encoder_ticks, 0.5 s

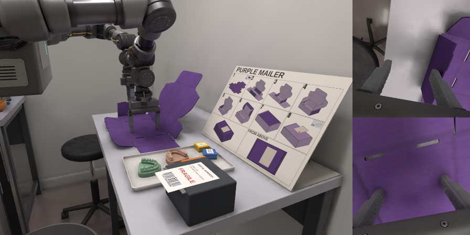R joints 100 1 -125 102 -54 3 100, 454 -45 15, 0 0 -100, -100 1 0, 96. L joints 100 38 -113 115 -68 1 -15, 468 247 74, 0 -7 -100, -1 -100 7, 66. Torso joints 702. Base. Camera 221 -893 330, 39 87 -29, 92 -40 0
3182,2055,629,3209,1433,2080,3183,96,3186,2481,767,3359,1271,2063,1881,66,702,0,0,2048

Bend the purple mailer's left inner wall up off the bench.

3169,2052,621,3201,1438,2071,3178,96,3220,2363,795,3352,1248,2105,1998,66,701,0,0,2048
